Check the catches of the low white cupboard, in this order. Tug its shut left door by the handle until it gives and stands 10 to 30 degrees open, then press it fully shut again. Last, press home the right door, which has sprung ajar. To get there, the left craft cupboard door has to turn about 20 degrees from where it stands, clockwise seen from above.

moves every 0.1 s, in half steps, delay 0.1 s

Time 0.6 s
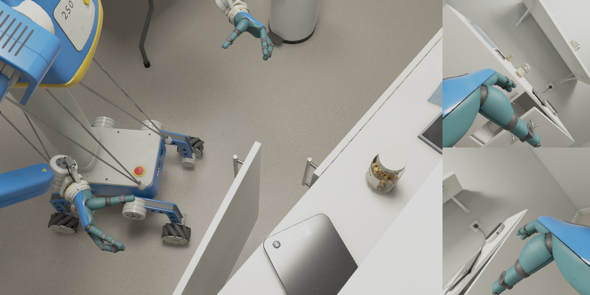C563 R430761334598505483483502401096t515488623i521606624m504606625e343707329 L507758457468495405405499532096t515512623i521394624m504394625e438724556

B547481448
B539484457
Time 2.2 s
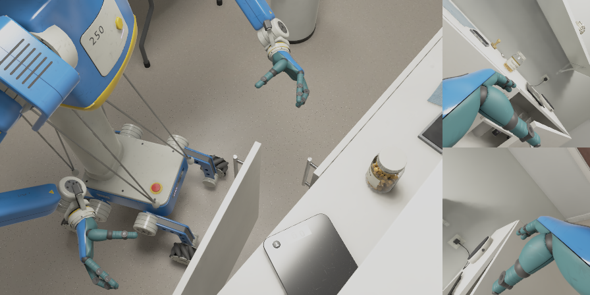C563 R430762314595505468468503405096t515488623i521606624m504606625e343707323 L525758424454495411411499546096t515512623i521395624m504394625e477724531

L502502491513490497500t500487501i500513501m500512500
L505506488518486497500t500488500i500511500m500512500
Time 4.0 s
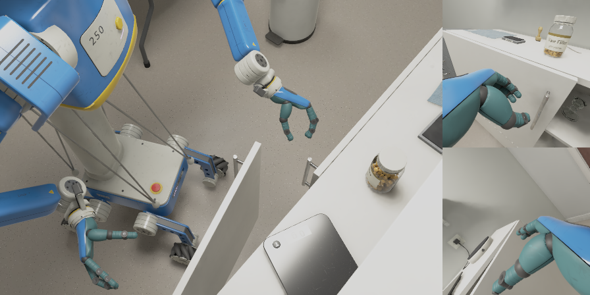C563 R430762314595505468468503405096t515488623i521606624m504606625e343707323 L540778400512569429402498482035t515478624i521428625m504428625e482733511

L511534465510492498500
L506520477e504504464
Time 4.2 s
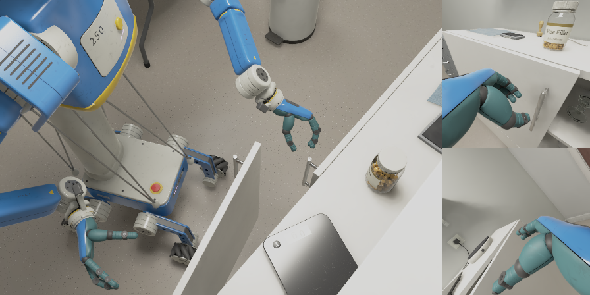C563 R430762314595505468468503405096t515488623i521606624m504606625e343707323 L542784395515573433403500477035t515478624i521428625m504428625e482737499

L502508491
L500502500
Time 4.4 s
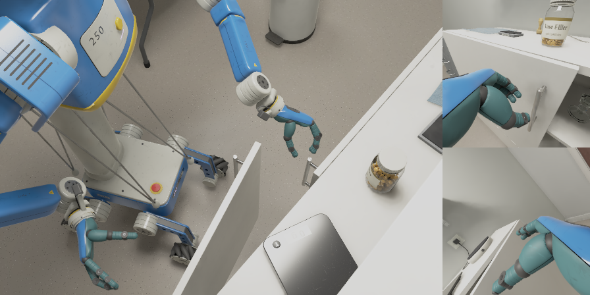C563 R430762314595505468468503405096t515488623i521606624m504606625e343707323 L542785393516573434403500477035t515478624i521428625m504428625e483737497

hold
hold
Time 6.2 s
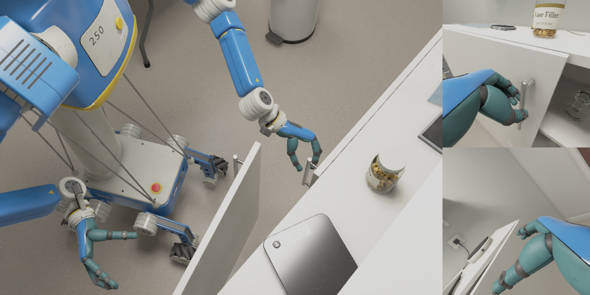C563 R430762314595505468468503405096t515488623i521606624m504606625e343707323 L543792384515573434403500478017t515469624i521438626m504437625e482739486

L501502490t500496500i500499500m500504500
Lt500496500i500498500m500499500
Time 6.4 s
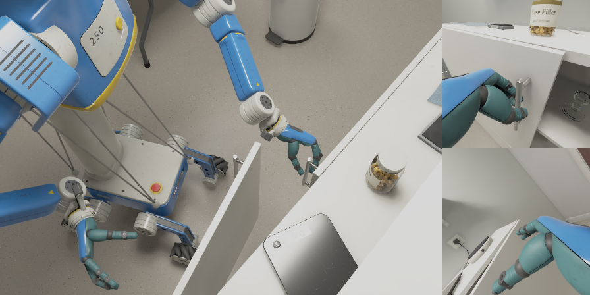C563 R430762314595505468468503405096t515488623i521606624m504606625e343707323 L544793383515573434403500478013t516467624i521440625m504438625e482739485

Lt500496500m500499500
Lt499496500
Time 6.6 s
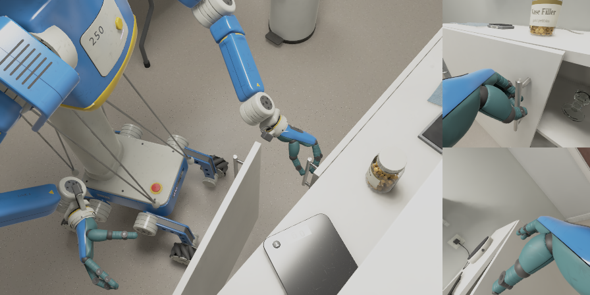C563 R430762314595505468468503405096t515488623i521606624m504606625e343707323 L544793383515573434403500478011t516464624i521438625m504437625e482739484

Lt499495500
Lt500495500
Lt500495500
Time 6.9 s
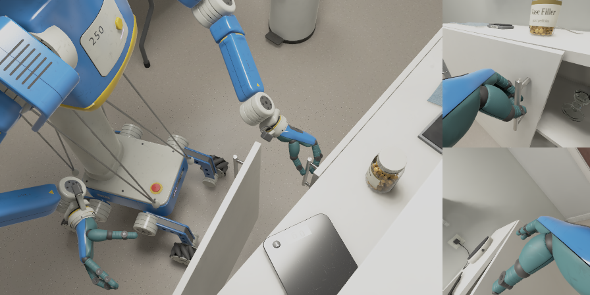C563 R430762314595505468468503405096t515488623i521606624m504606625e343707323 L544793382515573434403500478009t515461625i521438625m504437625e482739484

Lt501494498i500505499m500503499
Lt502485493i499511496m500506497
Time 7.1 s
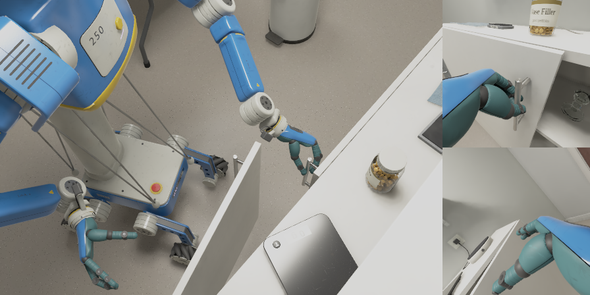C563 R430762314595505468468503405096t515488623i521606624m504606625e343707323 L544793382515573434403500478008t515460625i521438625m504437625e482739484

Lt502481491i499514495m500508497
Lm500508497
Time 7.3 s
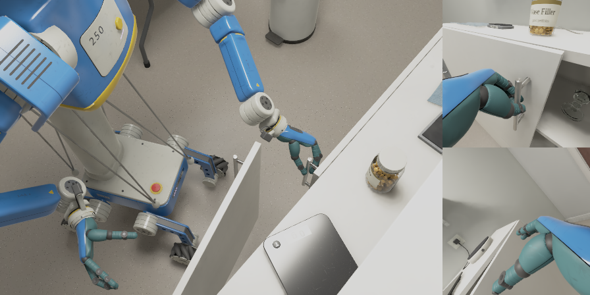C563 R430762314595505468468503405096t515488623i521606624m504606625e343707323 L543793382515573434402500478002t516458624i521443624m504437625e482739484

Lt502480491i500509497m501509497
Lt502478489i500510496m501510496
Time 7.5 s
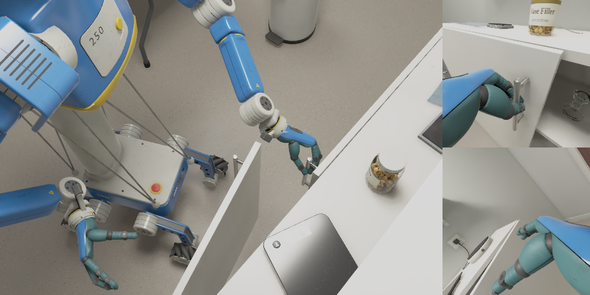C563 R430762314595505468468503405096t515488623i521606624m504606625e343707323 L543793382515573434402500478000t516457623i521446623m504438625e482739484

L496496507t502475488i500511496m501511496
L493496512500502500500
L486494520500504500500e504498524
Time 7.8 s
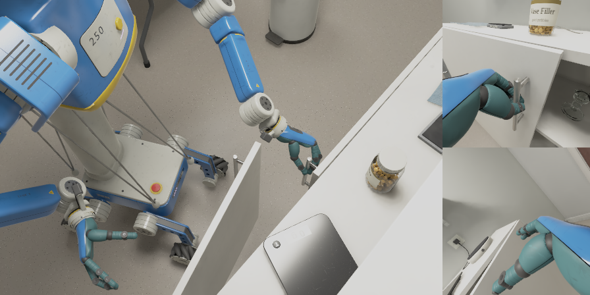C563 R430762314595505468468503405096t515488623i521606624m504606625e343707323 L543793383515573434402500478000t516456623i522446623m504438625e481739485

L481494526498506499500e503498534
L473496535498508499500
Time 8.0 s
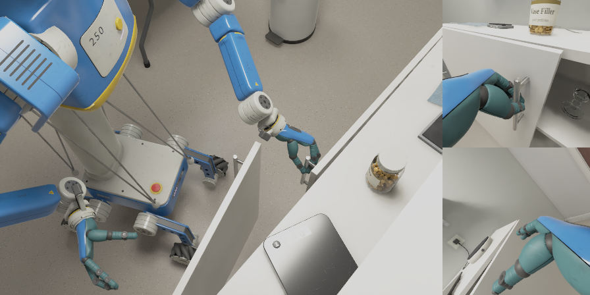C563 R430762314595505468468503405096t515488623i521606624m504606625e343707323 L542793384514574434402500479000t516456623i522446624m505438625e482739487

L464496546500510500500
L456494559499512502500i498511495m500513495
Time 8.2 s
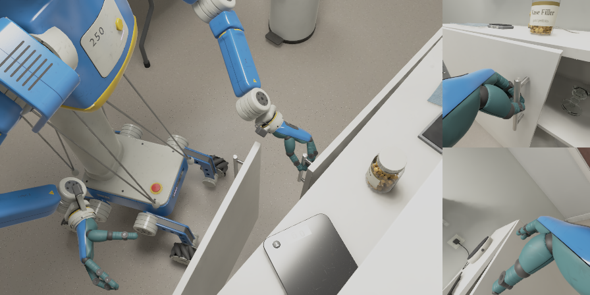C563 R430762314595505468468503405096t515488623i521606624m504606625e343707323 L540793386513573433402500482000t516456623i522446624m505438625e481739491

L452494567499514502500
L450496576500516500500e488484589
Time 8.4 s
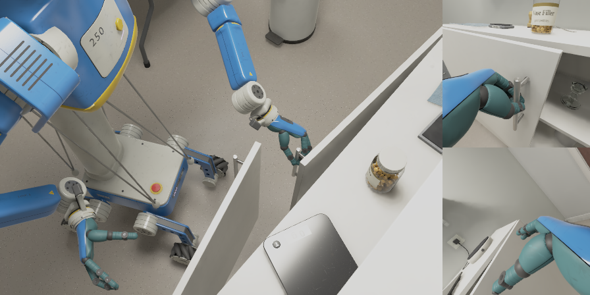C563 R430762314595505468468503405096t515488623i521606624m504606625e343707323 L534793393509573433401500487000t516456623i521446624m504438625e479739502

L449496580500518500500e488476592
L451496584499518502500e483472592
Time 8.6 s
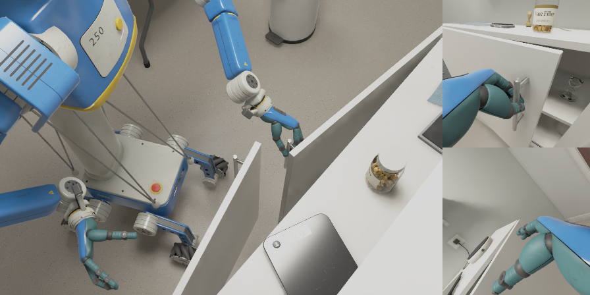C563 R430762314595505468468503405096t515488623i521606624m504606625e343707323 L530793398506573432400500492000t516456623i521447623m504438625e478738507

L455496582499518502500e481468586
L460496576500516500500e481466576
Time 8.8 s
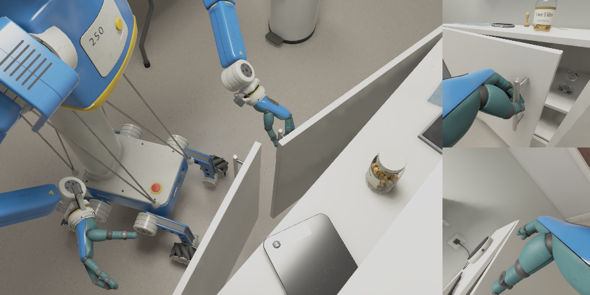C563 R430762314595505468468503405096t515488623i521606624m504606625e343707323 L523793408500573432400500499000t516456623i521447623m504438625e475734520

L468496567500514500500e483468564
L475496558499512502500e486470554
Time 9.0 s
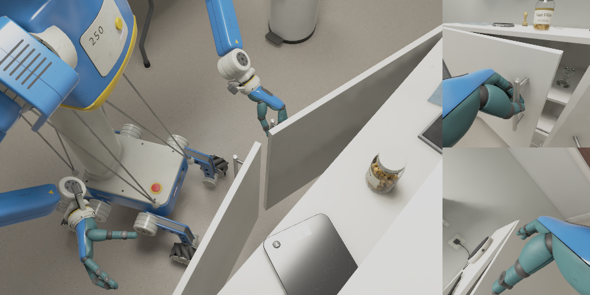C563 R430762314595505468468503405096t515488623i521606624m504606625e343707323 L520793414497574432400500504000t515456623i521447623m504439625e474732524

L482496547499510502500e488474542
L485496537499508502500e492478532
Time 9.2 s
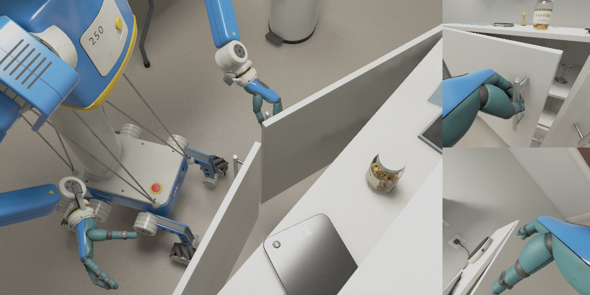C563 R430762314595505468468503405096t515488623i521606624m504606625e343707323 L517793420494574433400500508000t515456623i521447623m504439625e473729530

L491496526498506499500e495482522
L496496517e498490512
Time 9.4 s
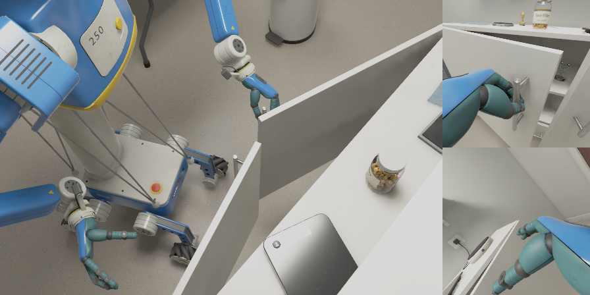C563 R430762314595505468468503405096t515488623i521606624m504606625e343707323 L514793424492573433401500511000t515456623i521447623m504439625e471727534

Le501494506
hold
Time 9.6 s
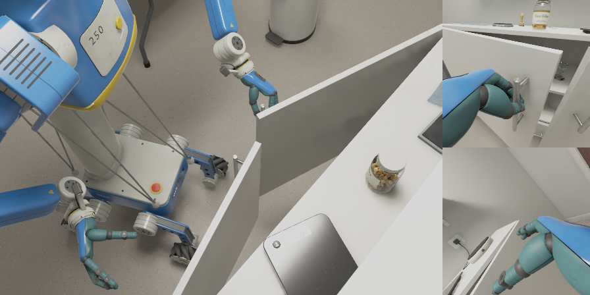C563 R430762314595505468468503405096t515488623i521606624m504606625e343707323 L514793425492573432401500512000t516456623i521447623m504439625e471726534

hold
Lt501483493i500506498m501508497
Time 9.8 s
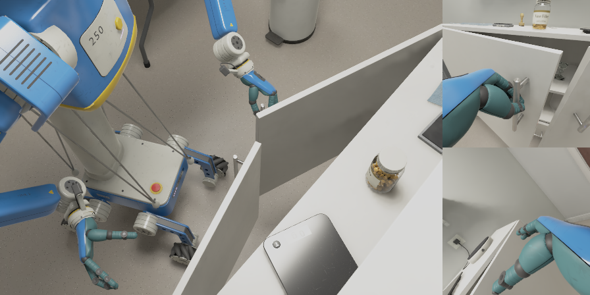C563 R430762314595505468468503405096t515488623i521606624m504606625e343707323 L514793425492573432401500512000t515457624i521447623m504438625e471726534

Lt500496498i500501499m500502499
Lt500501500i500499500m500499500
Lt500503500i500496500m500496500
Lt500508500i500493501m500493500
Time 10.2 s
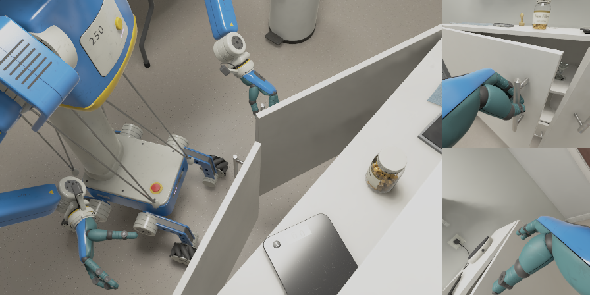C563 R430762314595505468468503405096t515488623i521606624m504606625e343707323 L514793425492573432401500512004t515460624i521445623m504437625e471726534

Lt500514499i500487501m500491500
Lt500515500i500491502m500497501
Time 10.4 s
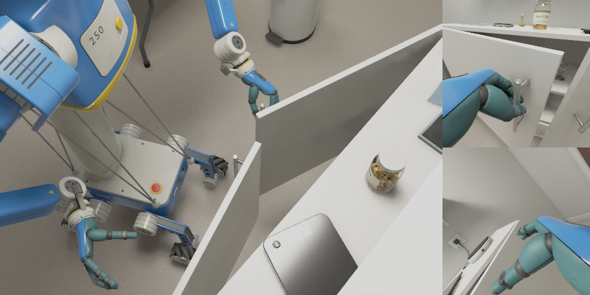C563 R430762314595505468468503405096t515488623i521606624m504606625e343707323 L514792426492573432401500512015t515465624i521439624m504432625e471726535

Lt500508500m500501500
Lt500502501m500503500
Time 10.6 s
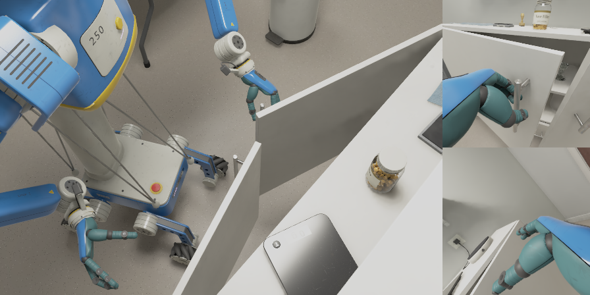C563 R430762314595505468468503405096t515488623i521606624m504606625e343707323 L514793426492573432401500512025t515473624i521434625m504430625e471726535

hold
Li500499500
hold
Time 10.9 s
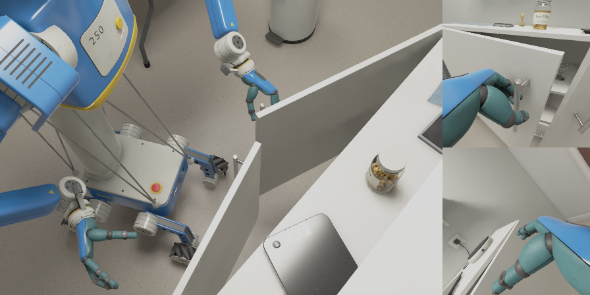C563 R430762314595505468468503405096t515488623i521606624m504606625e343707323 L514792426492573432401500512025t515473624i521434625m504433625e471726535

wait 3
L497498500
hold
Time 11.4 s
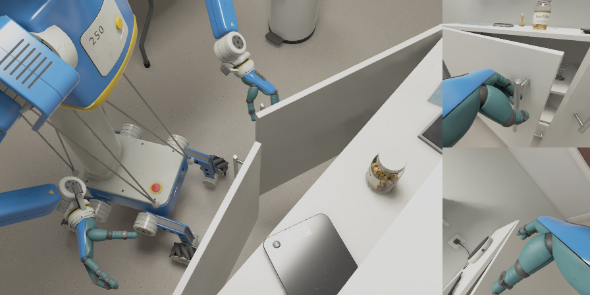C563 R430762314595505468468503405096t515488623i521606624m504606625e343707323 L514793426492573432401500512025t515473625i521433625m504433625e471726535

hold
L504498493500498500500t500502500i500498500m500498500
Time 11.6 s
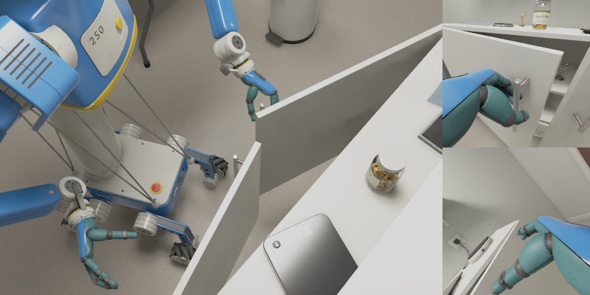C563 R430762314595505468468503405096t515488623i521606624m504606625e343707323 L514793425492573432401500512025t515473625i521433625m504433625e471726534

L507498485t500514500i500486500m500486500
L515498473500494500500t500514500
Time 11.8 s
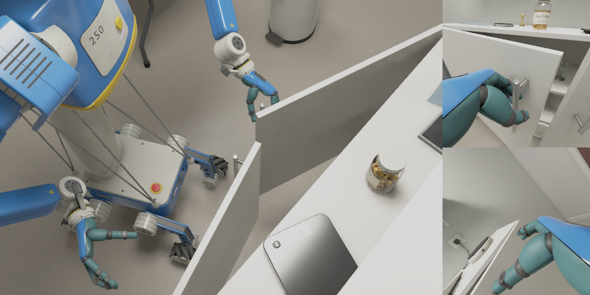C563 R430762315595505468468503405096t515488623i521606624m504606625e343707323 L515793424492573432401500511031t515476625i521430626m504429625e472727533

L522498464500492500500i500489500
L529496456500490500500t500505500i500492500
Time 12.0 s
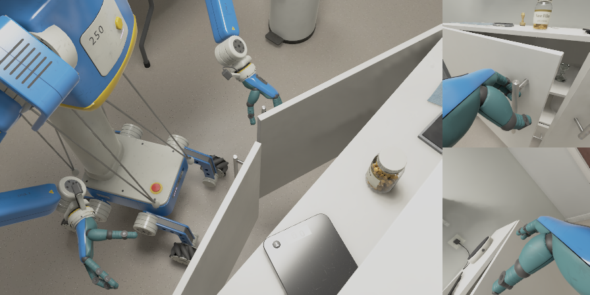C563 R430762315595505468468503405096t515488623i521606624m504606625e343707323 L517793420494573432400500509050t515486625i521421626m504420625e473729530

L531498453500490500500i500497500
L533498452500488500500i500499500
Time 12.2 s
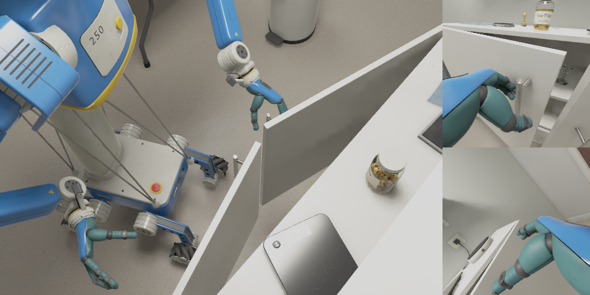C563 R430762314595505468468503405096t515488623i521606624m504606625e343707323 L520793417496573432400500506053t515487625i521418626m504419625e474730527

L533498452500488500500i500501500
L533496452500488500500
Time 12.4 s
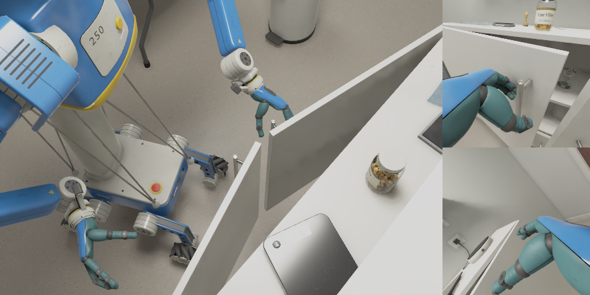C563 R430762314595505468468503405096t515488623i521606624m504606625e343707323 L523793411499573432400500502054t515488625i521418626m504419625e476733522

L533496452500488500500e516516443
L533496452500488500500e517512442
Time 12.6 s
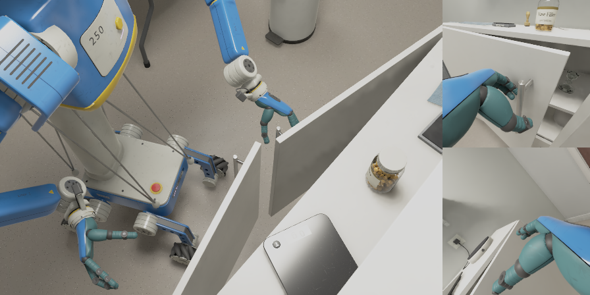C563 R430762314595505468468503405096t515488623i521606624m504606625e343707323 L527793406501573432400499497054t515488625i521419625m504419625e477735516

L533496452500488500500e515512442
L533496452501488498500e512512439
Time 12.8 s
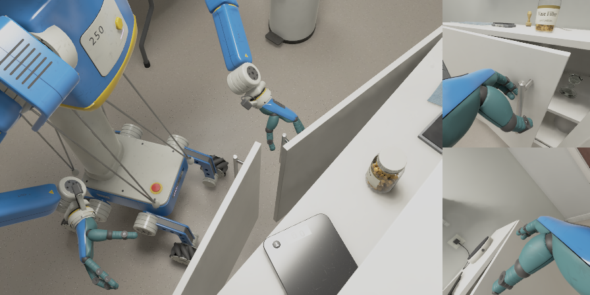C563 R430762314595505468468503405096t515488623i521606624m504606625e343707323 L532793399505573432400499492054t515488625i521419625m504419625e480737507

L533498454501488498500e510510438
L534498456498488499500e510506438
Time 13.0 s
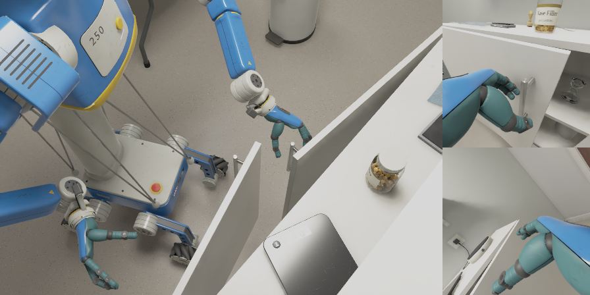C563 R430762314595505468468503405096t515488623i521606624m504606625e343707323 L535793396507573433401500489054t515488625i521419625m504419625e480737504

L536496457498488499500
L535496461500488500500
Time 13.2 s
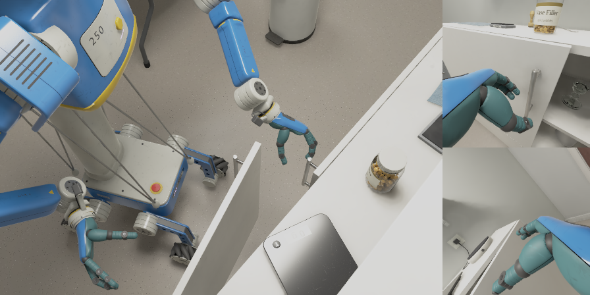C563 R430762314595505468468503405096t515488623i521606624m504606625e343707323 L539793391510573432401500485053t515488625i521419625m504419625e482738497

L530496467500490500500
L523496475500494500500
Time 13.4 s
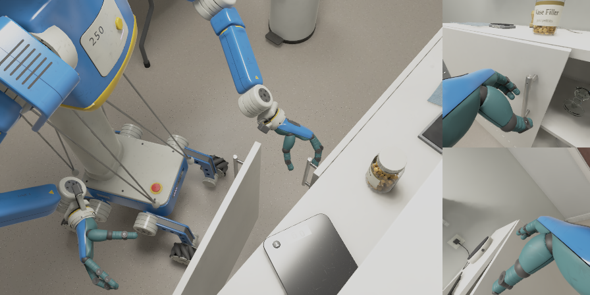C563 R430762314595505468468503405096t515488623i521606624m504606625e343707323 L543793386513573433402499480053t515488625i521419625m504419625e482738491

L517496483500496500500
L513496487
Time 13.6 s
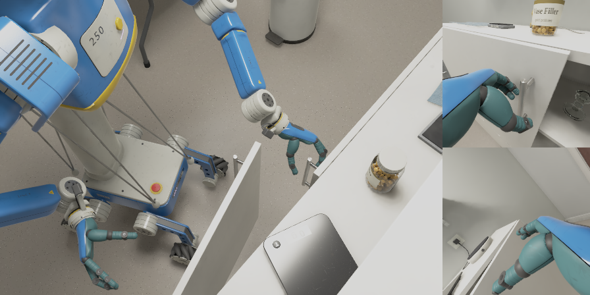C563 R430762314595505468468503405096t515488623i521606624m504606625e343707323 L545793384514573433402499479053t515488625i521419625m504419625e483738487

L509498492
L507496495
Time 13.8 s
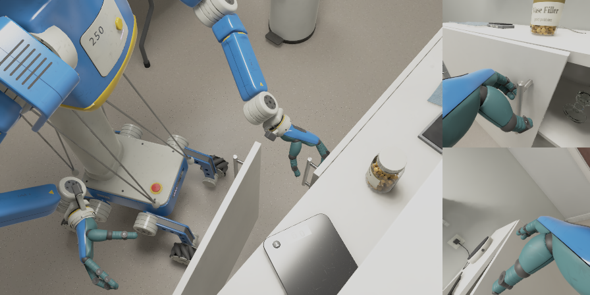C563 R430762314595505468468503405096t515488623i521606624m504606625e343707323 L546793383514573434402499478052t515488625i520421625m504419625e483738484

L504496495498500499500i501496500
L501496496
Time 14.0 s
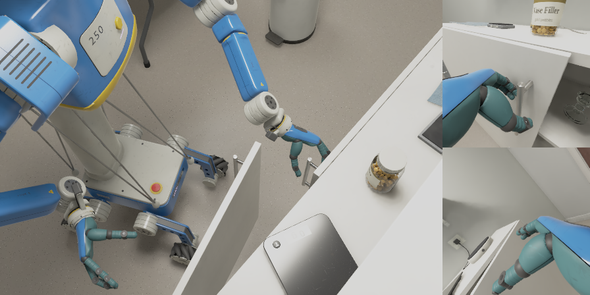C563 R430762315595505468468503405096t515488623i521606624m504606625e343707323 L547793383515573434403499477052t515488625i520423625m504419625e483737484

Li502494500
L498494499i502493501
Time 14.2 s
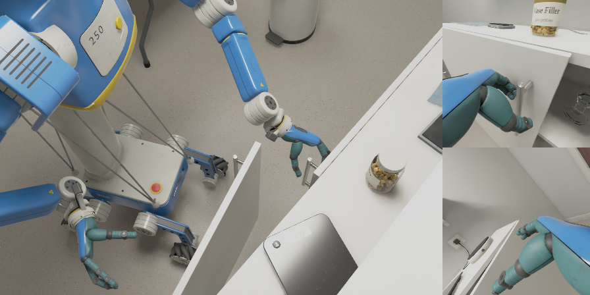C563 R430762315595505468468503405096t515488623i521606624m504606625e343707323 L547793383515573434403500477052t515488625i520423625m504419625e483738483

L496490507i503492501
L491482521i503492501
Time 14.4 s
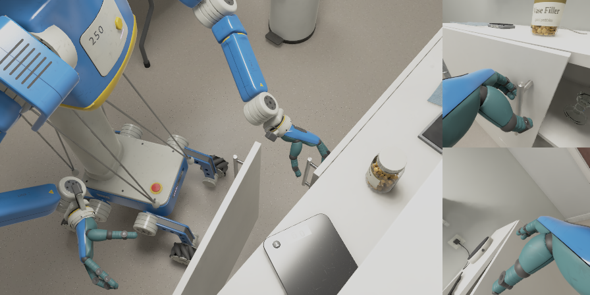C563 R430762314595505468468503405096t515488623i521606624m504606625e343707323 L546793383515573434403499477052t515488625i520422625m504419625e483738483

L475474542i502493500e499498554
L457468561500498500500i500498500e491502573
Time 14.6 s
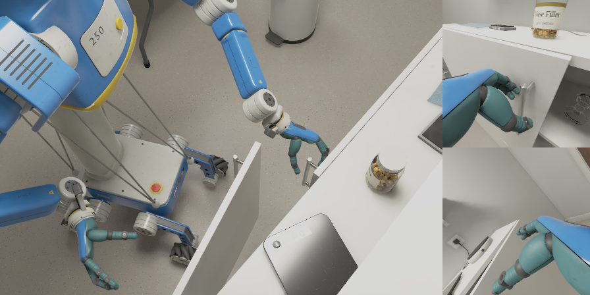C563 R430762314595505468468503405096t515488623i521606624m504606625e343707323 L545791385515573433403500477055t515488625i523416626m504419625e483738486

L437464570498496499500i499503500e478508583
L421464567498496499500e466512581
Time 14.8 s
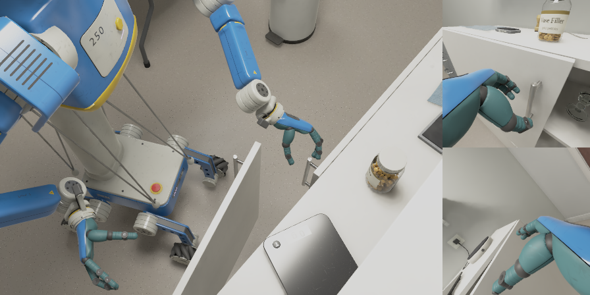C563 R430762314595505468468503405096t515488623i521606624m504606625e343707323 L540788392516573434403500476056t515488625i522415626m504419625e482738494

L406468560498496499500i499503500e455514572
L398470548497494500500e450518557
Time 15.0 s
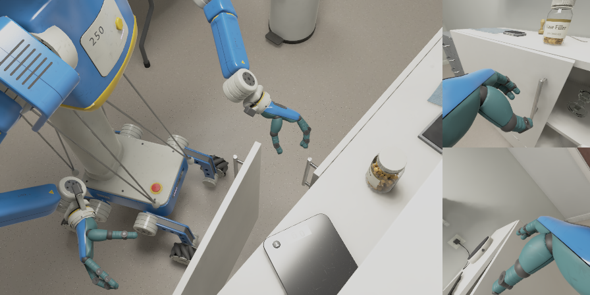C563 R430762314595505468468503405096t515488623i521606624m504606625e343707323 L531784399517573434403500475054t515488625i522417626m504419625e479739502

L395470532497494500500e448522540
L391470521498494499500i500501500e448524525
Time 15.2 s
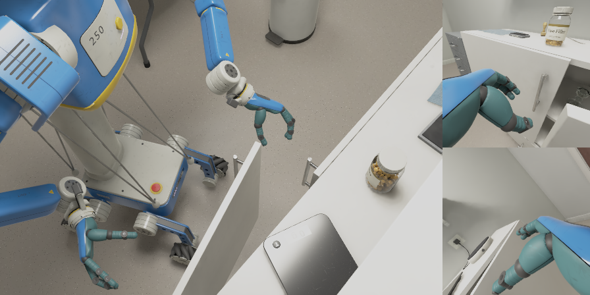C563 R430762314595505468468503405096t515488623i521606624m504606625e343707323 L518780404519572433404500472054t515488625i521418626m504419625e471742511

L390472507498494499500e447528508
L387472495497494500500e445532491
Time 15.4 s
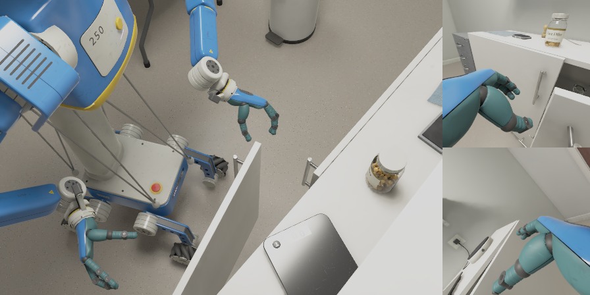C563 R430762314595505468468503405096t515488623i521606624m504606625e343707323 L506778405521572433405500470054t515488625i521418626m504419625e465745512

L391474477497494500500e447536469
L396476463498494499500e449538449
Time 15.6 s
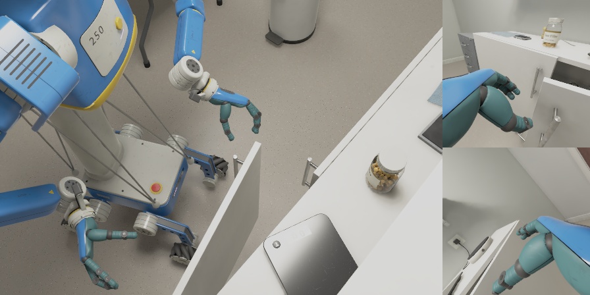C563 R430762314595505468468503405096t515488623i521606624m504606625e343707323 L495775403523571433405500468054t515488625i521419626m504419625e459749510

L404482446498494499500e452538429
L415488430497494500500e455534413
